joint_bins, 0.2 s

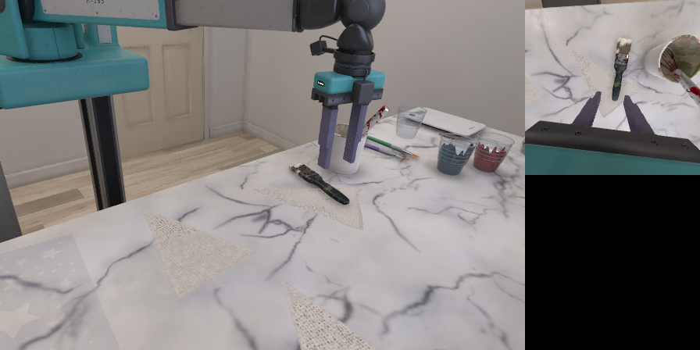R joints -27 93 211 0 -92 38, 707 328 93, 2 0 -100, 20 98 0, 54. Torso joints 701. Camera 1081 -229 394, -64 61 -47, 66 75 7

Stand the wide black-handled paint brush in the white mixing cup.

127 126 130 128 128 129 108 128
